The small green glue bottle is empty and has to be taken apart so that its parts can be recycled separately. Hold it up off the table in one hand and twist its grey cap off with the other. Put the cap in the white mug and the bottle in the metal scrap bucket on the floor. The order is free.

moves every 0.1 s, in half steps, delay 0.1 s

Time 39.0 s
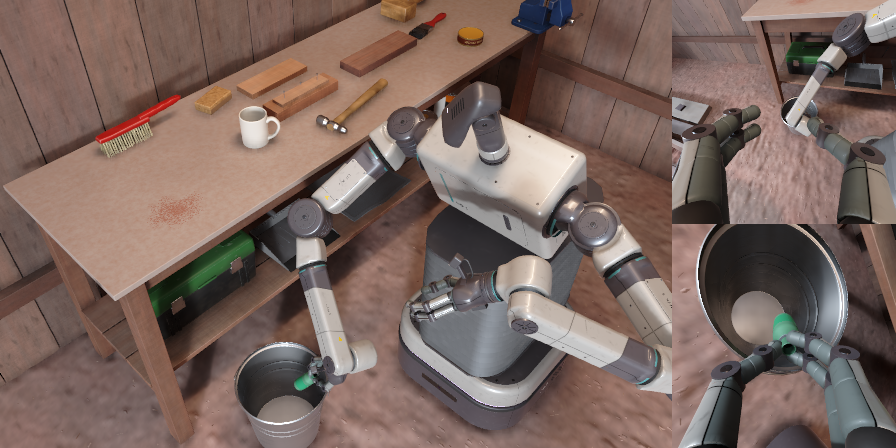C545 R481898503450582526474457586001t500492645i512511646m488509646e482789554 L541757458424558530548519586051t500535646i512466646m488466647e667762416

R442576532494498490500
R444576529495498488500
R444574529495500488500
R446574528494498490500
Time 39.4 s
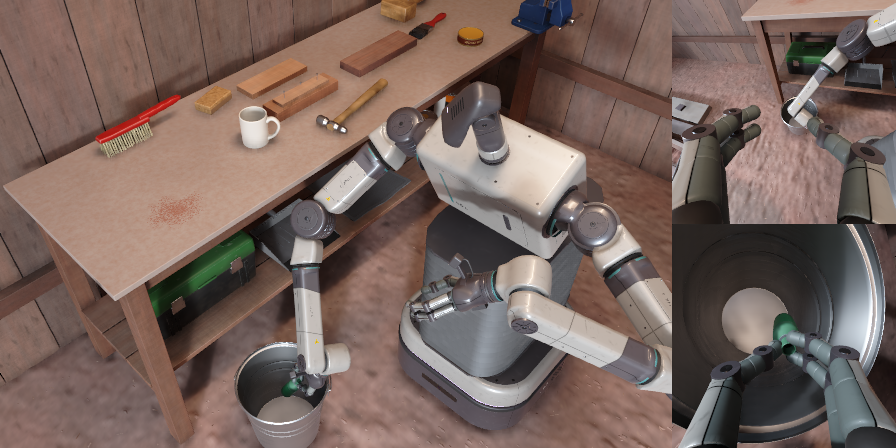C545 R468916509457587523470462587001t500492645i512511646m488509646e483794559 L541757459424558530548519586051t500535646i512466646m488466647e667762416

R451568528495498493500
R458556523495498493500
R467544519
R474532515497500496500
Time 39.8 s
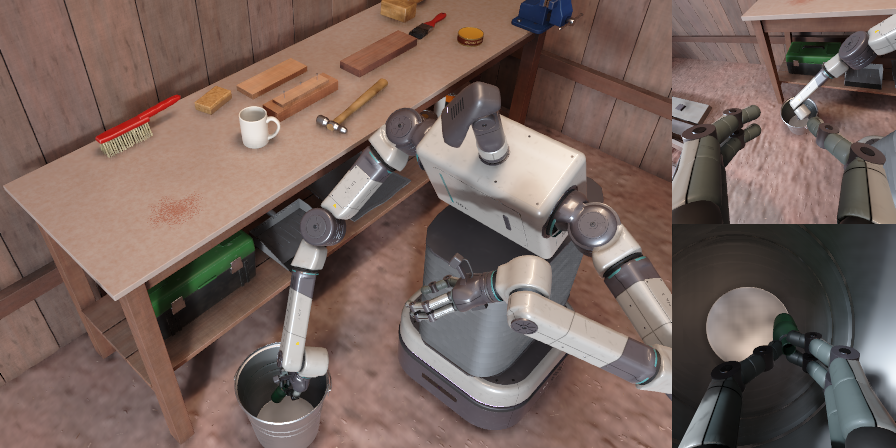C545 R457930514462590520467466588001t500492645i512511646m488509646e490800558 L541757459424558530548519586051t500535646i512466646m488466647e667762416

R485520510497500496500
R491510509
R497502505
hold
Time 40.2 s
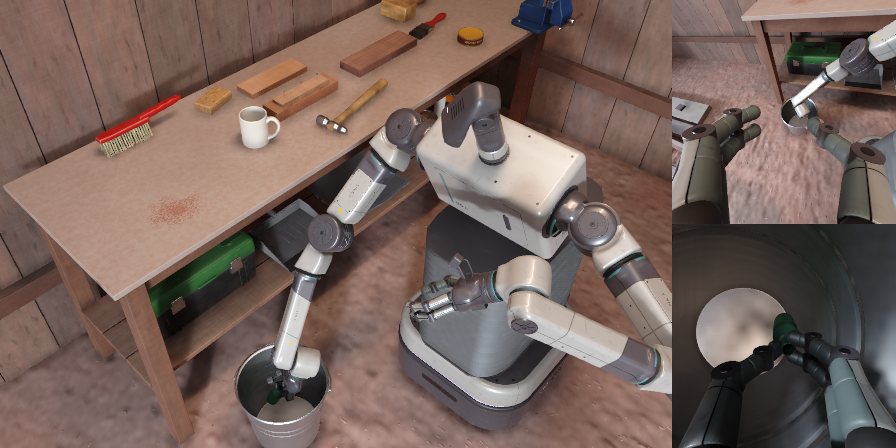C545 R454935516464591519466468588001t500492645i512511646m488509646e495804556 L541757459424558530548519586051t500535646i512466646m488466647e667762416

R502496501
hold
hold
hold
hold
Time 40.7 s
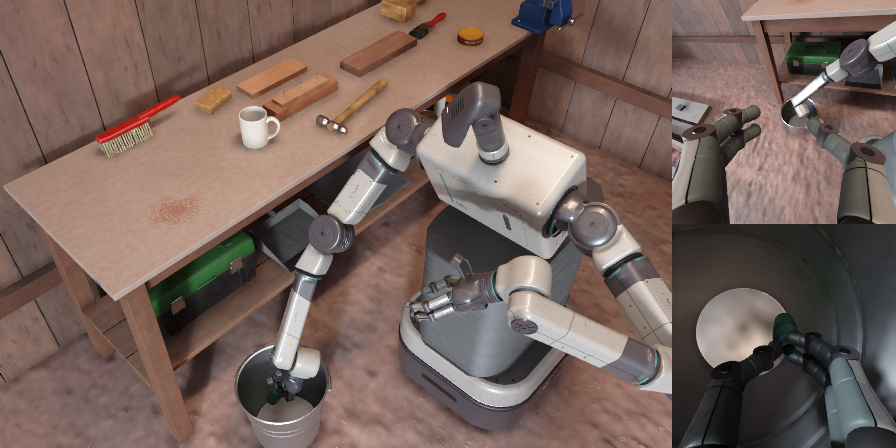C545 R454935516464591519466468588001t500492645i512511646m488509646e495804556 L541757459424558530548519586051t500535646i512466646m488466647e667762416

R502494501i500476486m500478489
R503494499
hold
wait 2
Rt500515493i500486494m500488495
